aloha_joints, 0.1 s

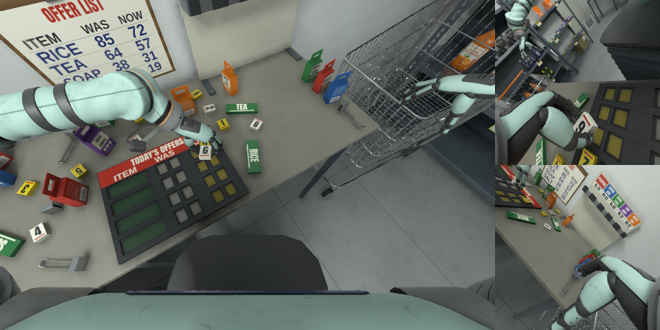R joints 83 116 -81 121 129 -48 -6, 419 -380 189, 0 0 -100, 83 56 0, 81, tips 13 -10 103, 18 89 104, 3 90 105. L joints 67 67 -62 123 112 -62 -9, 389 105 87, 0 0 -100, 0 100 0, 24, tips 13 -18 104, 17 -55 105, 3 -55 105. Torso joints 220. Base. Head 0 54. Camera 141 -1 503, 45 0 -89, 0 -100 0
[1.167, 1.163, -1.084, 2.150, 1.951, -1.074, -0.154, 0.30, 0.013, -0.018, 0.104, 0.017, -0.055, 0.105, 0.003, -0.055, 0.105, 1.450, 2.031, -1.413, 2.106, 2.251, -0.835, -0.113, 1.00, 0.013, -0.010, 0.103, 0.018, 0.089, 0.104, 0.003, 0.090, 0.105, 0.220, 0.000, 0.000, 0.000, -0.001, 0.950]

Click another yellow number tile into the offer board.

[1.167, 1.161, -1.085, 2.146, 1.953, -1.075, -0.155, 0.12, 0.015, -0.040, 0.098, 0.017, -0.042, 0.100, 0.004, -0.048, 0.102, 1.449, 2.028, -1.413, 2.102, 2.251, -0.836, -0.114, 1.00, 0.013, -0.010, 0.103, 0.018, 0.089, 0.104, 0.003, 0.090, 0.105, 0.220, 0.001, -0.004, 0.028, -0.001, 0.950]
